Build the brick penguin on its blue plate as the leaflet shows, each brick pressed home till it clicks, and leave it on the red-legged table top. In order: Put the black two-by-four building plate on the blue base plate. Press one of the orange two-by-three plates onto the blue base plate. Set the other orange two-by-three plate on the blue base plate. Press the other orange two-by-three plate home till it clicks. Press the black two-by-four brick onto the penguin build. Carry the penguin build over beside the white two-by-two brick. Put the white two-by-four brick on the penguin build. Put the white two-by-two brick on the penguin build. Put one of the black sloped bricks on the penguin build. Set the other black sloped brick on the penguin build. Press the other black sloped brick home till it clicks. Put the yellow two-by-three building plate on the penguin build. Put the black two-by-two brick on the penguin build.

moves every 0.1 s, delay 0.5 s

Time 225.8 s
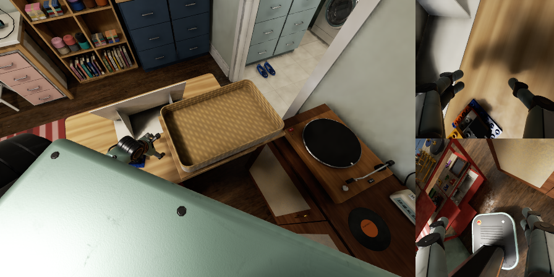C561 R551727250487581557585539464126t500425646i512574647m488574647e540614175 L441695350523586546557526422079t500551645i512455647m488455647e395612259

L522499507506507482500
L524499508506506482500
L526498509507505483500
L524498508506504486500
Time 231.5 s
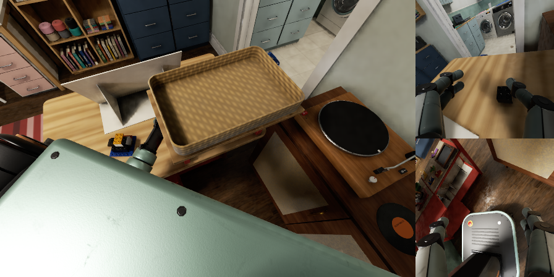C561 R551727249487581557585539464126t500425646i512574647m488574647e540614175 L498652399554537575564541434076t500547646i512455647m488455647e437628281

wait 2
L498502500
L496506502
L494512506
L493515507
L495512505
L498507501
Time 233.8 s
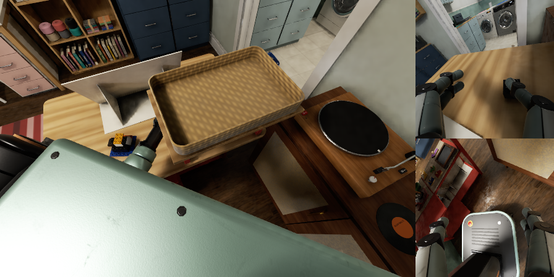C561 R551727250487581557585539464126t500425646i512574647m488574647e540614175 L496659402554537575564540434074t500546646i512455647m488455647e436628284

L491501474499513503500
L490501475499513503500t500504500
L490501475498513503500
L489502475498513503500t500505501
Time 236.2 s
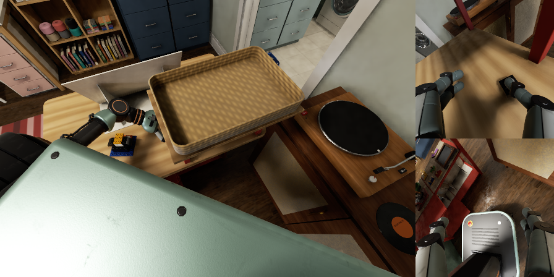C561 R551727250487581557585539464126t500425646i512574647m488574647e540614176 L466659350582557496471535411073t500544645i512455647m488455647e388604282

L477505485502512503500
L479505488502510503500t500510499
L485504492502508502500
L492504495t500506500
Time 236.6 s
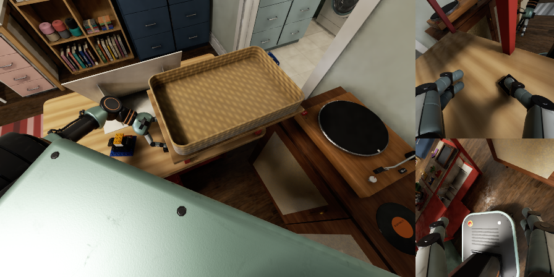C561 R551727250487581557585539464126t500425646i512574647m488574647e540614176 L457659343577561482454534418073t500544645i512455647m488455647e383598283

L495504498502502500500t500506500
hold
L498505500502501500500
hold
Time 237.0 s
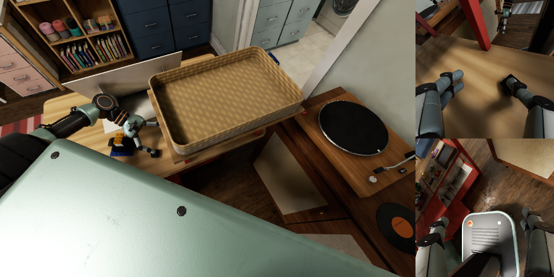C561 R551727250487581557585539464126t500425646i512574647m488574647e541614176 L448659337571564471441532426078t500550645i512455647m488455647e380593285

hold
L499497499501500500500t500503501i500504500m500504500
L500490499503502500500t500492501i500512500m500512500
L504485500513511501500t500489500i500512500m500512500
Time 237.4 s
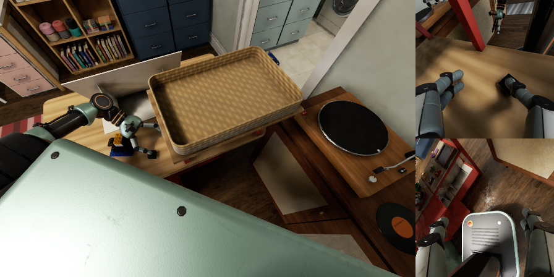C561 R550727250487581557585539464126t500425646i512574647m488574647e540614176 L447659336571564470439532427074t500545645i512455647m488455647e380593285

L508484501525521503500t500490500i500511500m500511500
L510487499533530503500t500494500i500505500m500505500
L509492497534535503500t500495500i500504500m500504500
L507495496533538504500t500495500m500502500
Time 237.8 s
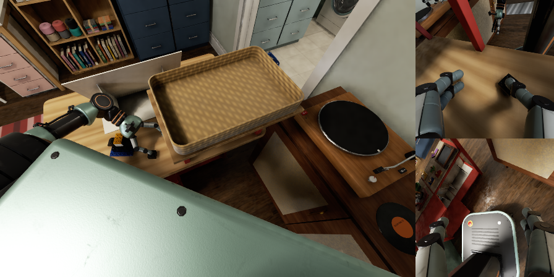C561 R551727250487581557585539464126t500425646i512574647m488574647e540614175 L447658335570564469439532427074t500548646i512457647m488457647e378590285

L506496495532540505500t500496499i500504499m500503499
L504498494528541506500t500498500i500501500m500501500
L502499492526542507500t500499500
L500500491524543508500i500499500
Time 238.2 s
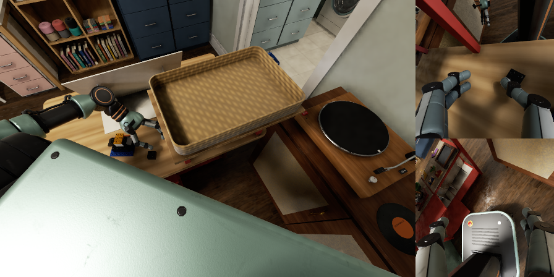C561 R551727249487581557585539464126t500425646i512574647m488574647e541614175 L449653335558577474420549466051t500536646i512468647m488468647e375579289

L498501490521544509500
L495502490518544510500
L491503489516544512500
L487505488512542514500
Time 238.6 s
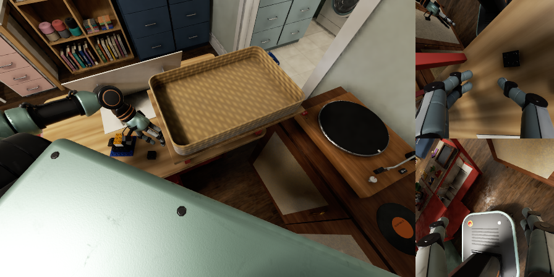C561 R551727249487581557585539464126t500425646i512574647m488574647e541614175 L451653333539590482418543538044t500531645i512471647m488471646e374578289

L484506489509536514500
L487505492506523510500
L492503496503510505500
L497501498
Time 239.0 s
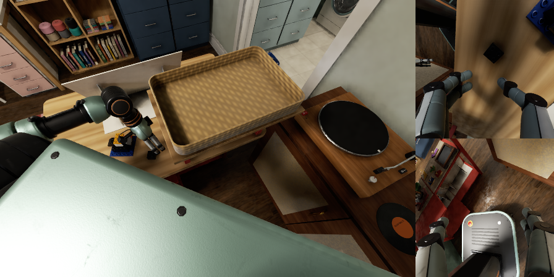C561 R551727250487581557585539464126t500425646i512574647m488574647e541614175 L448654330518598492457515589044t500531646i512470646m488470647e377587284

L499500500500500501500
hold
hold
hold
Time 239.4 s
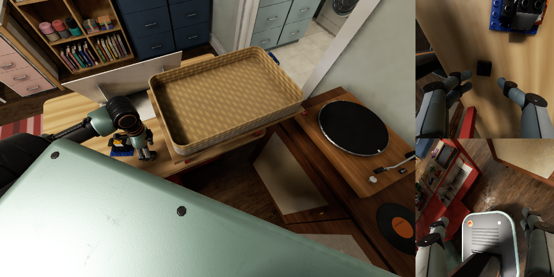C561 R551727250487581557585539464126t500425646i512574647m488574647e541614175 L442656327501600500497500600044t500531646i512470646m488470647e379593279

hold
L501500499
hold
hold
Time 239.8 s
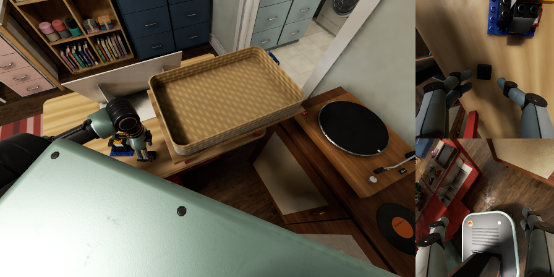C561 R551727250487581557585539464126t500425646i512574647m488574647e541614175 L442656326500600500498500600044t500531646i512470646m488470647e379593278

L501499500
hold
hold
L500502499
L500505499500501500500
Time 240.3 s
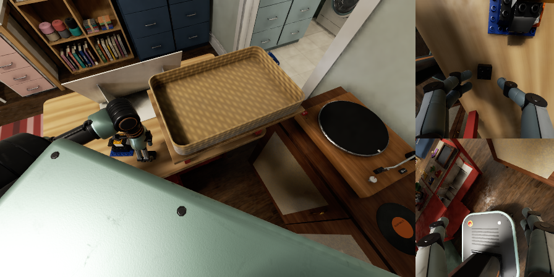C561 R551727250487581557585539464126t500425646i512574647m488574647e541614175 L442657326500600500498500600044t500531646i512470646m488470647e379594278

L499511499
L499516499500502500500
L499517500
L500513500
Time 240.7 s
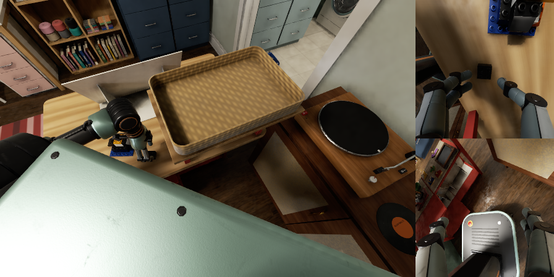C561 R551727250487581557585539464126t500425646i512574647m488574647e541614175 L442656326500600500498500600044t500531646i512470646m488470647e380594277

L501508500
L501504500
hold
hold
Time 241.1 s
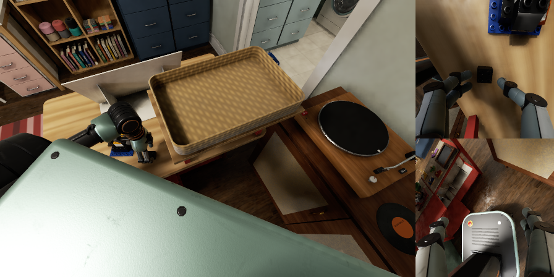C561 R551727250487581557585539464126t500425646i512574647m488574647e541614175 L442662326500600500500500600044t500531646i512470646m488470647e383600273

hold
Lt500491500i500508500m500508500
L500499499t500488500i500512500m500512500
Lt500488500i500512500m500512500
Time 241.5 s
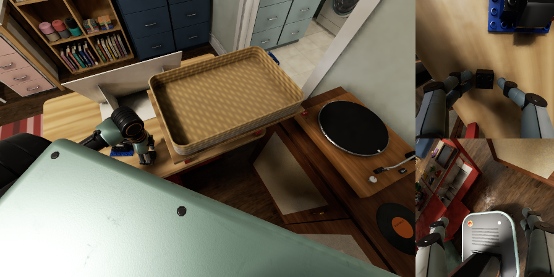C561 R551727250487581557585539464126t500425646i512574647m488574647e541614175 L442665326500600500500500600044t500531646i512470646m488470647e386603270

Lt500497499i500502499m500502499
Lt500489495i500506497m500507497
Lt500481491i500513494m500514494
Lt500477490i500517494m500517494
Lt500479491
